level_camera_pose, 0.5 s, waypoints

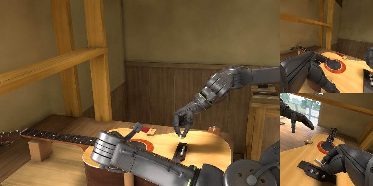R 125 424 822, -18 90 -39, -93 -2 37, 0, tips 13 32 105, 20 43 106, 5 44 105, -9 36 48, -18 34 44. L -44 404 707, 50 68 53, 61 15 -78, 81, tips 13 10 103, 18 -89 104, 3 -90 105, -11 -90 102, -24 -88 86. Base. Camera 1479, -1 32 95, 100 4 0
R531606455482590461407498537000t500500500i500500500m500500500r500500500l500500500 L489601427550568553561515422081t500500500i500500500m500500500r500500500l500500500 B500500500

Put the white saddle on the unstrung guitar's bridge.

R527613451494599492407497537000t501509497i499496499m500496498r500499500
